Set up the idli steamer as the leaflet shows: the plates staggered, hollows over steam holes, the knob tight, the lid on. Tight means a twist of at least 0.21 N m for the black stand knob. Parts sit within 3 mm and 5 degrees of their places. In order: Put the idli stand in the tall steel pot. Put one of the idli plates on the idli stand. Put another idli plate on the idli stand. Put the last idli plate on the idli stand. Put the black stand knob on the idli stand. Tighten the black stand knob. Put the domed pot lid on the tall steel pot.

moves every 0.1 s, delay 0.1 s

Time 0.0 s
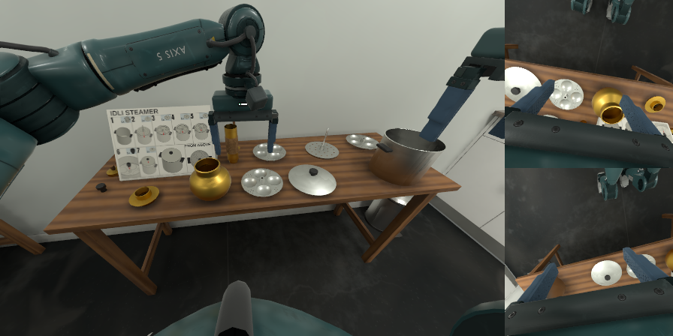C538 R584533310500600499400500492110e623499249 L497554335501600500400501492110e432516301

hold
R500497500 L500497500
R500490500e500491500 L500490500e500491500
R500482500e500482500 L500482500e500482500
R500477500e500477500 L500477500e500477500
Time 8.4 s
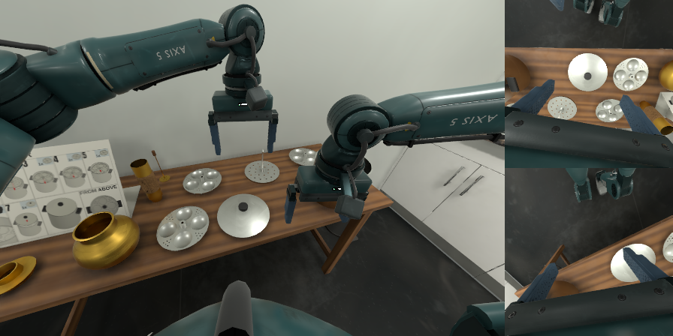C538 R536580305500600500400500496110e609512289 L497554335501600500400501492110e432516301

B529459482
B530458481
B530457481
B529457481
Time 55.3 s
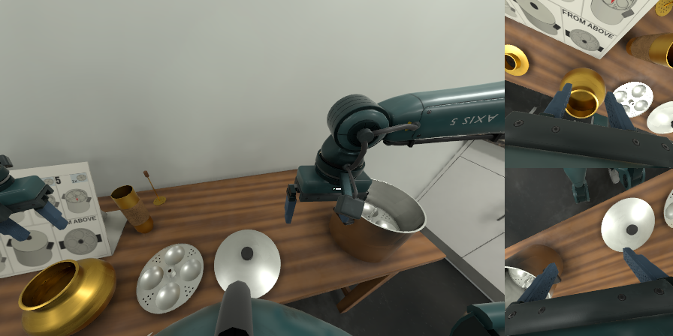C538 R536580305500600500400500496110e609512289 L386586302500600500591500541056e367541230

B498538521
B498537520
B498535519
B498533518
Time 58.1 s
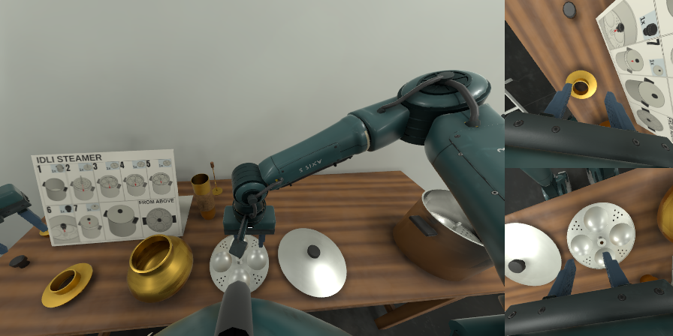C538 R499612306500600500400500497046e568522313 L365597303501600500554500584056e367542227

R483531502 L477512501500482501500
R494522501 L477511501500482500500
R500512500500501500500 L477511501500482500500
L477511501500482501500
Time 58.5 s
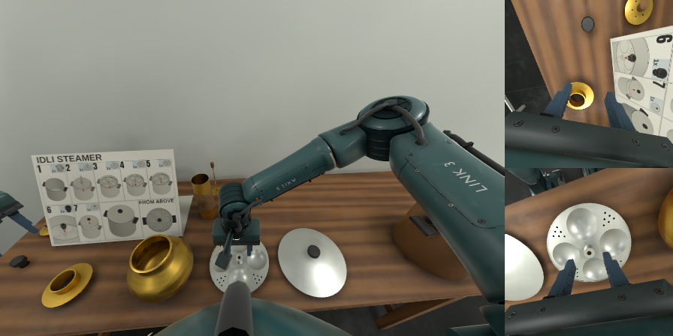C538 R493624306500600500400500498046e558532315 L354602303501600500526500597056e367542229

L477512501500482501500
R500500500 L477511501500481501500
L477511501500481500500
L477511501500482500500
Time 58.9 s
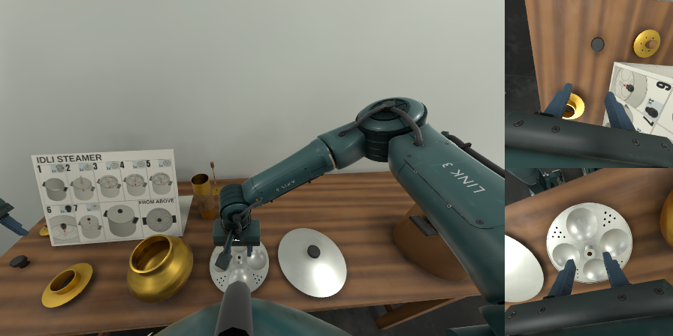C538 R493624306500600500400500498046e558532315 L344607304500600500499500600056e367543233

L477512501500482501500
L477512501500482501500
L479510501500482500500
L481510501500483500500
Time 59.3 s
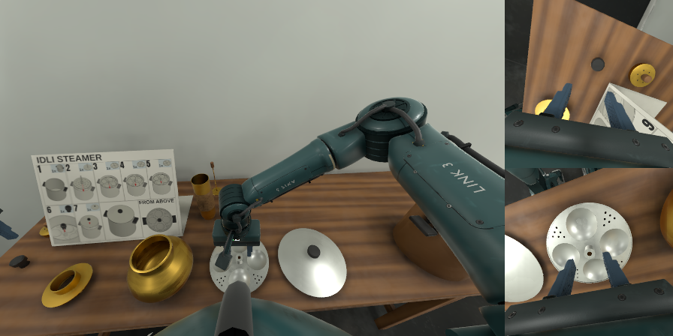C538 R493624306500600500400500498046e558532315 L334612304500600500473500596056e368543238

L483515501500486501500
L486520500500490501500
L491521500e502502511
L496518500
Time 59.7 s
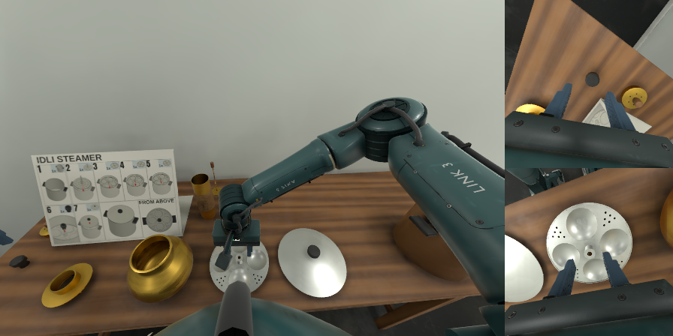C538 R493624306500600500400500498046e558532315 L329620304500600499458501591056e369545244

L499511500
hold
hold
hold
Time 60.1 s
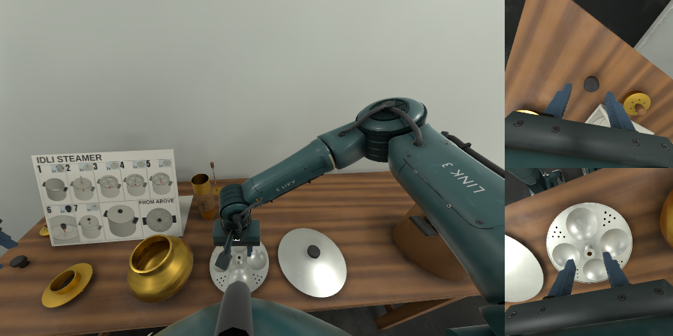C538 R493624306500600500400500498046e558532315 L328623304500600500458500591056e369545245

R499507500 L499507502500499500500
R499515501 L498515503501498499500
R499519501500500499500 L498520503
R499519501 L499520502
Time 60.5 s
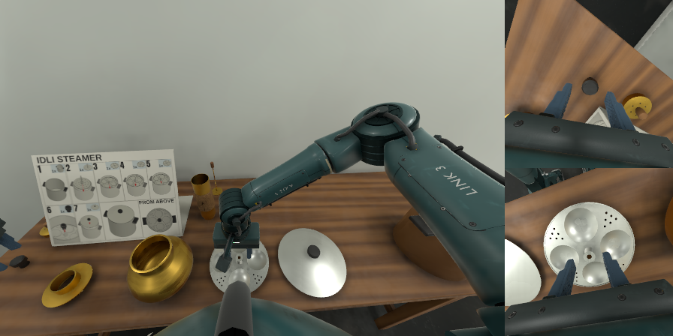C538 R493629307501600500400501498046e556535315 L328628305501600500457500590056e370547248

R500518500 L500517501
R500516501 L501515500
R500509500 L500509500
hold
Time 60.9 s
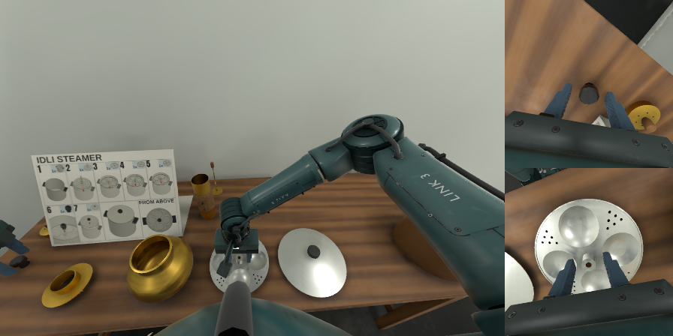C538 R492635307501600500400501498046e555539316 L328634305501600501457500590056e371550250

hold
R500499500500500500460 L500499500500500500460
R500500501500500500460 L500500500500500500460
R500500500500500500460 L500500500500500500460
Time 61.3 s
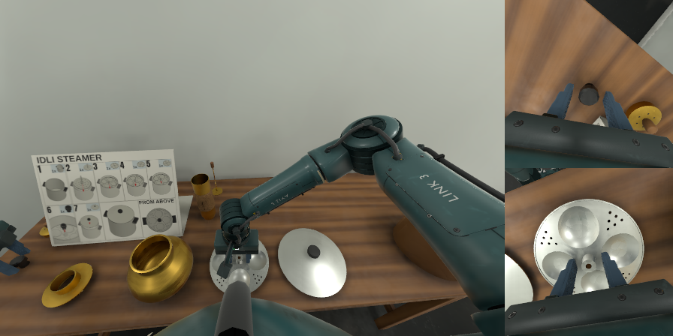C538 R492635307501600500400501498033e555539316 L328634305501600501457500590041e371550251

R500500500500500500467 L500500500500500500460
L500500500500500500467
hold
hold
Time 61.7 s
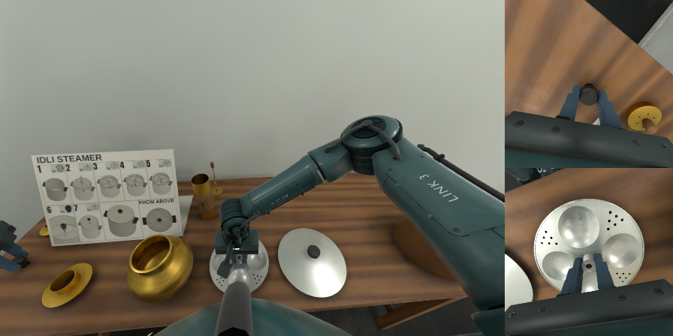C538 R492635307501600500400501498020e555539316 L328634305501600501457500590029e371550251

hold
R500492500 L500491500
R500482500 L501481500
R503470503e507477498 L510471500500501500500
R507461507e513472497 L521467500500503500500
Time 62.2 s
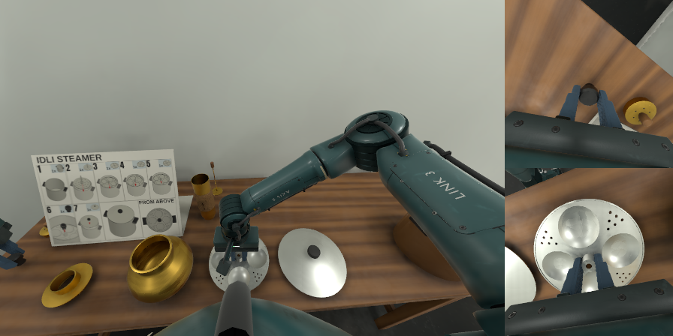C538 R493629307501600500400501498020e556534315 L329627305501600501457500590029e370547247

R514458516 L535471500500507500500
R519460522 L545479500500510500500
R523462525 L551484500500512499500
R523463526500500500500 L553484500500512499500
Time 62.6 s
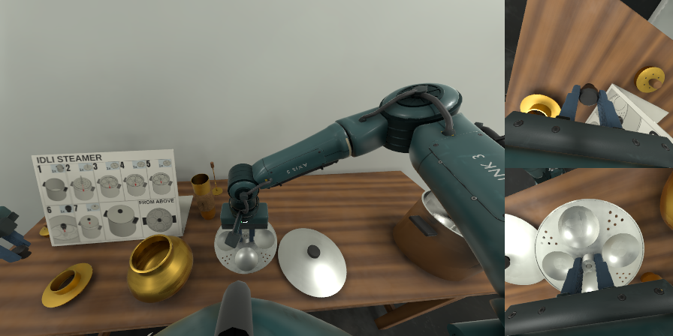C538 R500612315501600500400501498020e568525313 L346617305500600501469499595029e367543235

R523463527 L553484500499511499500
R523464527 L553484501499511499500
R523463526500499501500 L553485501499511499500
R523463526e522486489 L553485500500511500500
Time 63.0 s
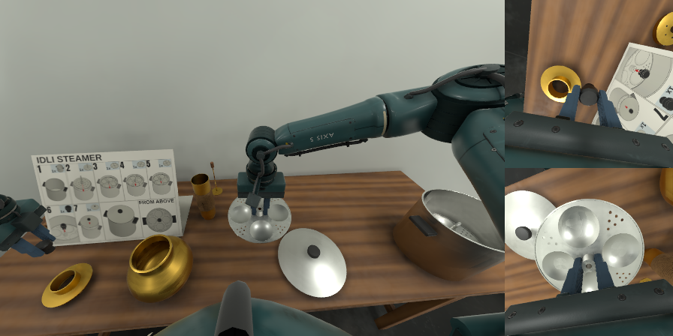C538 R510596327500600500400500498020e580519309 L369610306500600500485500599029e367543231

R523463526501500500500e518486489 L553484500500512500500
R523464526e515488490 L553484501500512499500
R522466525500500500500e512492492 L553484501499511499500
R520469523e509492493 L553484501499511499500
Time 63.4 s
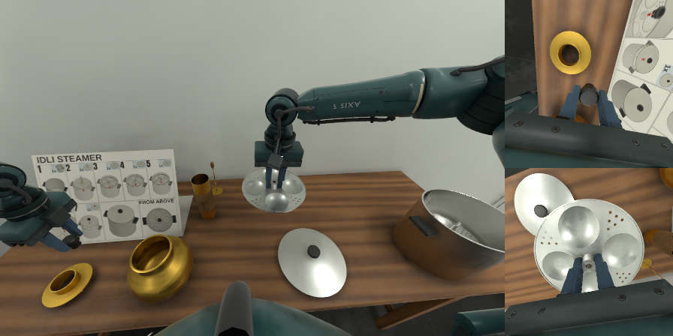C538 R519582338500600500400500497020e586514305 L391603306500600500502500600029e367542235

R516476518e504494496 L554484500500511500500e503492522
R510484511 L552484500500511500500
R505492505 L552484500500511500500
R501497502 L552484501499511499500
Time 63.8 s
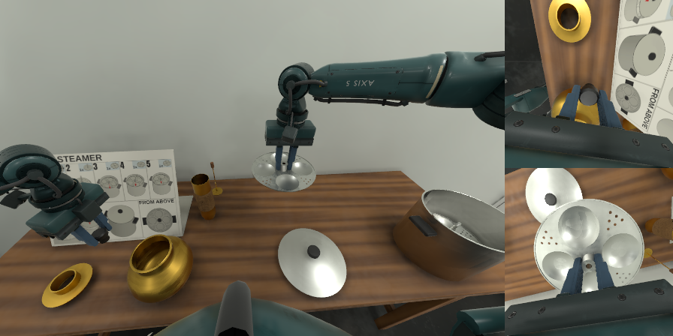C538 R524574343500600500400500497020e588513304 L413597306499600500518500598029e369539245

L553484501500512499500
L552484501500511499500e515488539
L551485500500511500500e517486539
L546486500500510500500e520486537
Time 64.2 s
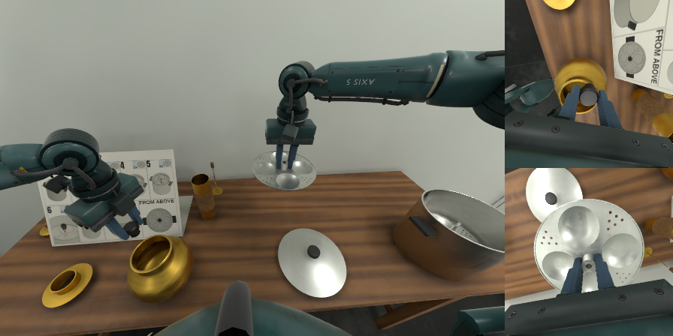C538 R524574343500600500400500497020e588513304 L435590307500600500534500594029e375534262

L536489500500508500500
L523492501500505499500
L511496500
L504499500
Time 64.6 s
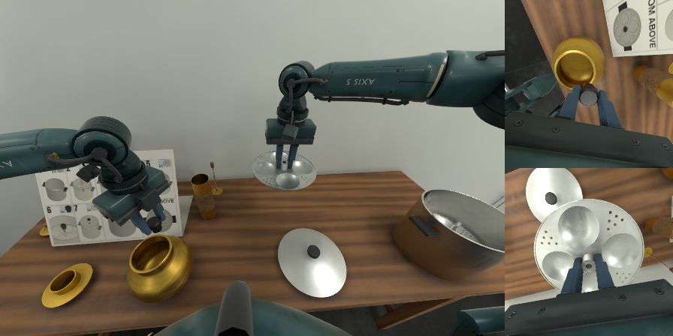C538 R524574343500600500400500497020e588513304 L446587307500600500541500591029e380531271

hold
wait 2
B500499500
B500496500
B500494500
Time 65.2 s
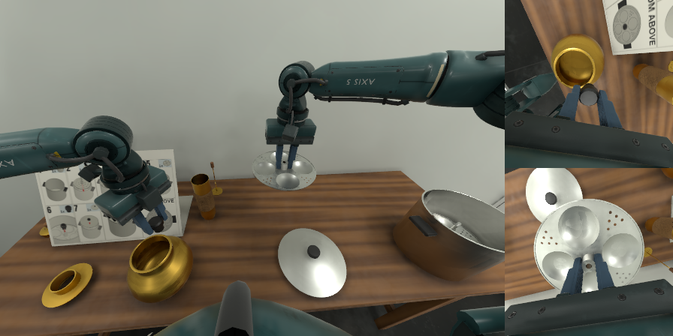C538 R524574343500600500400500498020e588513304 L447587307500600500541500591029e381531271

B500491500
B500489500
B499487500
B499485500
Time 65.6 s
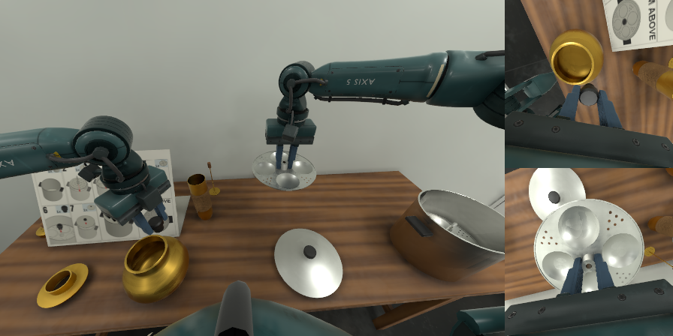C538 R524574343500600500400500498020e589513304 L446587307500600500541500591029e381531271

B499482500
B500480500
B499478500
B499476500
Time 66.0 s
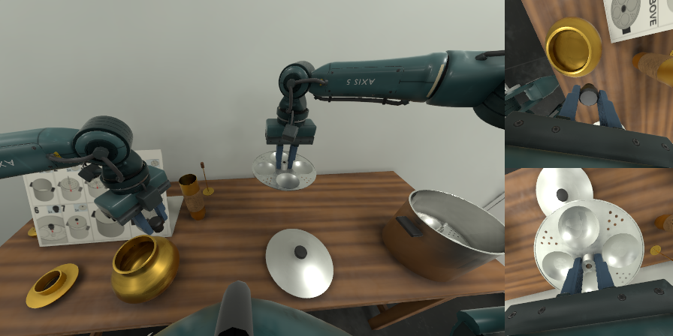C538 R524574343500600500400500498020e589513304 L446587307500600500541500591029e381531271

B499474500
B499472500
B499470500
B499468500
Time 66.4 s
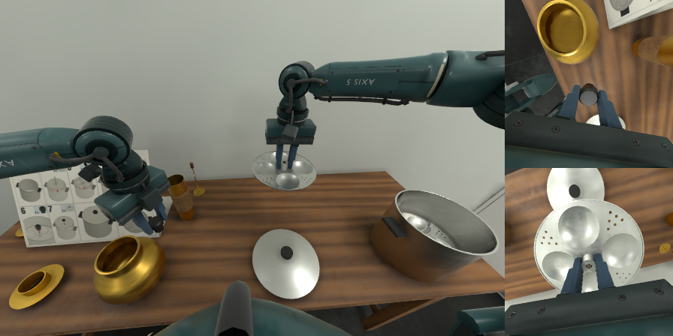C538 R524574343500600500400500498020e590513304 L446587307500600500541500591029e382531271

B499467500
B499465500
B499464500
B499463500
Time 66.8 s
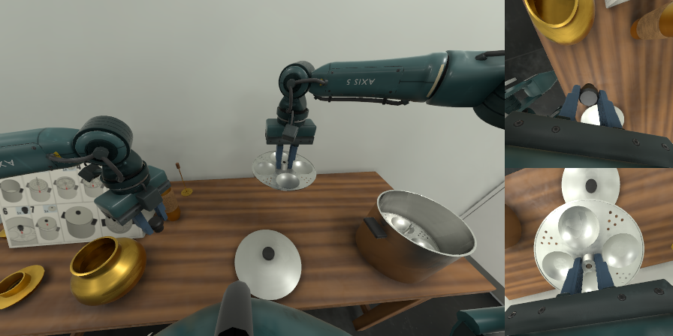C538 R524574343500600500400500498020e590513304 L447587307500600500541500591029e383531271

B499462500
B499461500
B499460500
B498460500
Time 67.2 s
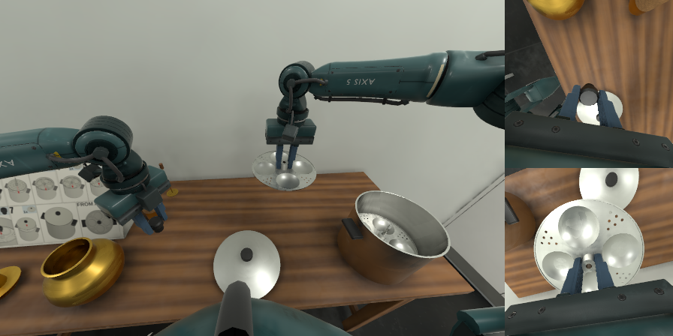C538 R524574343500600500400500498020e590513304 L446587307500600500541500591029e383531271

B498460500
B499459500
B499458500
B499458500
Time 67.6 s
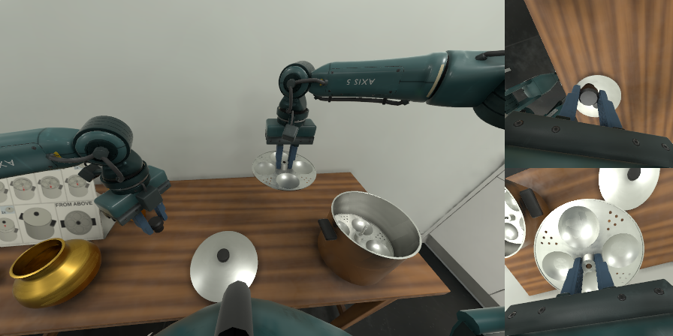C538 R524574343500600500400500498020e590513304 L446587307500600500541500591029e383531271

B498458500
B498459500
B499460500
B499460500
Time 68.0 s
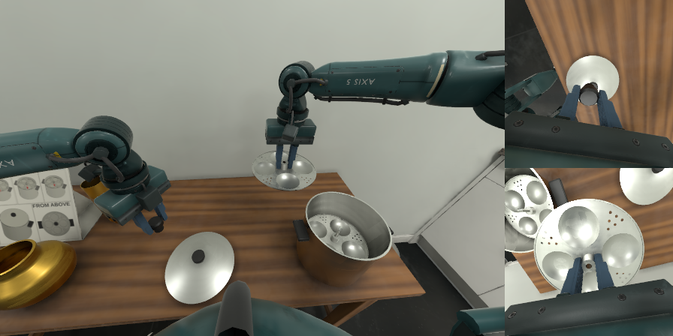C538 R524574343500600500400500498020e590513304 L446587307500600500541500591029e382531271

B499460500
B499461500
B499461500
B498463500
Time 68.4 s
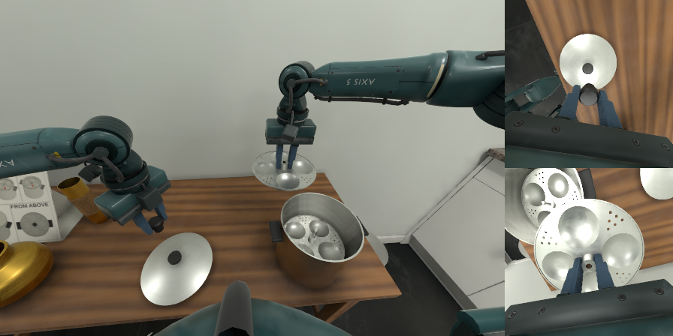C538 R524574343500600500400500498020e590513304 L446587307500600500541500591029e382531271

B498465500
R500499499 B499466500
B499467500
B499469500
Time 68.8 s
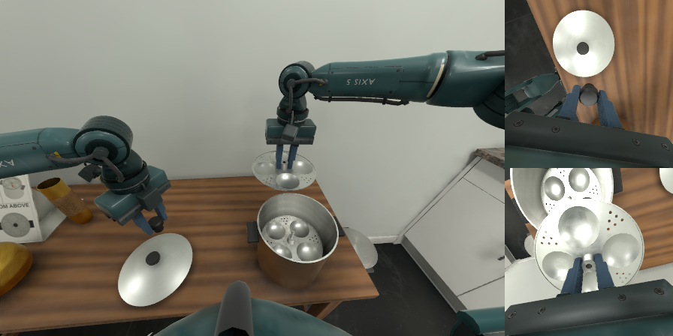C538 R524574343500600500400500497020e590513304 L446587307500600500541500591029e382531271

B499470500
B499472500
B499474500
B499476500
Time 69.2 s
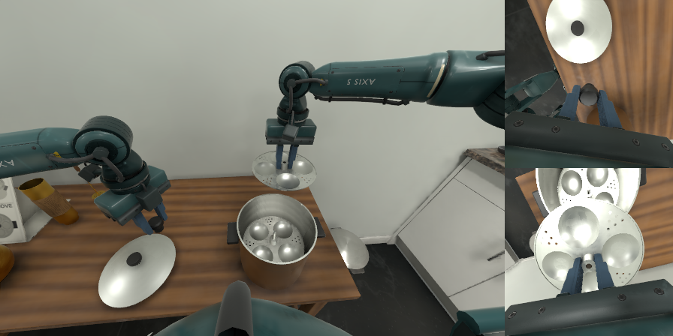C538 R524574343500600500400500498020e589513304 L446587307500600500541500591029e382531271

B500478500
B500480500
B500482500
B499485500
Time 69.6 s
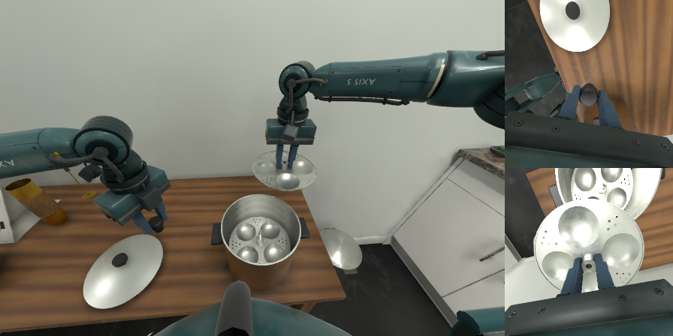C538 R524574343500600500400500498020e588513304 L446587307500600500541500591029e380531271

B499488500
B499490500
B500492500
B500494500
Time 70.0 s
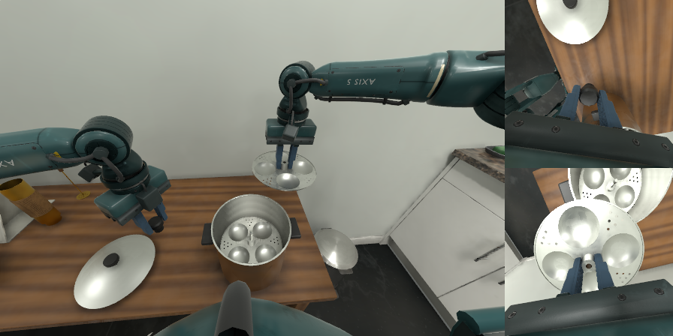C538 R524574343500600500400500498020e588513304 L446587307500600500541500591029e381531271

hold
hold
hold
R494501493
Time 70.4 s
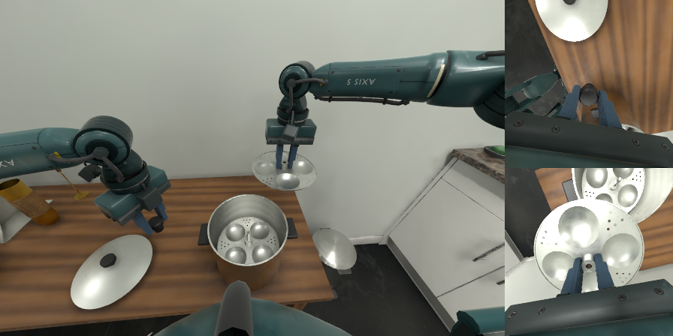C538 R524574343500600500400500497020e588513304 L446587307500600500541500591029e380531271

R488504484
R478507474
R471509466
R467511460
